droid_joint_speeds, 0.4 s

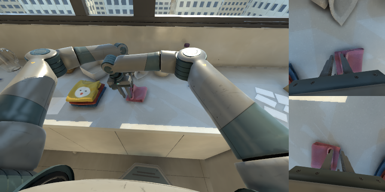R joints 93 -11 -98 78 86 -90 88, 567 171 37, 14 -14 -98, -1 99 -14, 30. L joints 92 32 -97 80 104 -83 -132, 669 173 35, -14 -14 -98, 2 -99 14, 30. Torso joints 672. Base. Head 6 48. Camera 136 10 526, 67 7 -74, 10 -99 0

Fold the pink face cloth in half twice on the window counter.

[0.00, 0.09, 0.08, 0.12, -0.02, 0.10, 0.05, 0.76, 0.07, -0.06, -0.04, -0.03, -0.04, -0.14, 0.07, 0.77, 0.002, 0.000, 0.000, 0.000, 0.00, 0.00]
